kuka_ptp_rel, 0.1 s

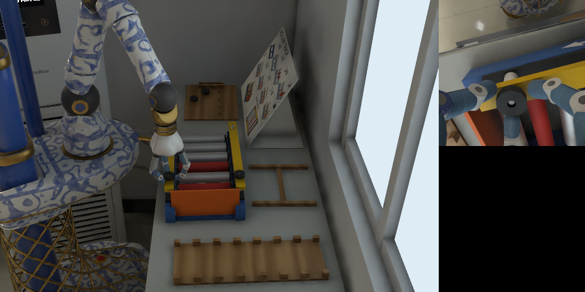R joints 19 12 -50 129 14 44 -96, 197 -300 117, 1 0 -100, 96 30 1, 37, tips 0 -26 147, 23 13 147, -22 13 146. Torso joints 493. Base. Camera -302 -1437 1071, 41 71 -57, 87 -50 0

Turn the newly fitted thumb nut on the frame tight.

PTP_REL {A1 -0.21, A2 -0.02, A3 -0.21, A4 0.01, A5 0.01, A6 0.02, A7 1.02}
GRIP(30.4)
SET_thumb({thumb_x 0.0, thumb_y -0.4, thumb_z -1.0})
SET_index({index_x -0.7, index_y -0.7, index_z -0.9})
SET_middle({middle_x 0.1, middle_y -0.6, middle_z -1.0})
